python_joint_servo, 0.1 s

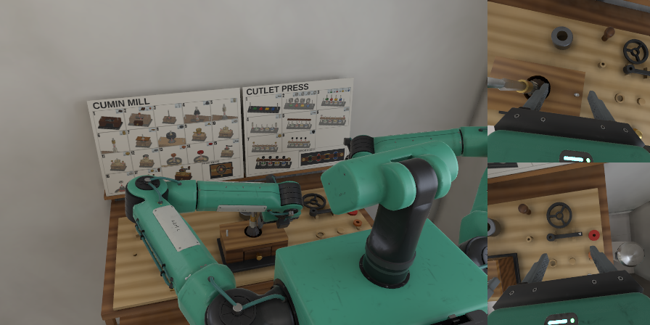R joints 118 51 -121 116 -97 65 65, 588 -252 166, 35 1 -94, 1 -100 0, 84. L joints 93 21 -100 117 -121 84 97, 541 4 120, 50 -1 -87, -4 -100 -1, 80. Torso joints 642. Camera -290 343 932, 80 -23 -55, -27 -96 0
right.servo_j([2.057, 0.885, -2.116, 2.029, -1.700, 1.132, 1.140])
right.gripper.move(0.084)
left.servo_j([1.630, 0.364, -1.739, 2.040, -2.113, 1.471, 1.699])
left.gripper.move(0.080)
torso.move(0.642)

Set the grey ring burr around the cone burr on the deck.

left.servo_j([1.636, 0.367, -1.731, 2.048, -2.101, 1.479, 1.700])
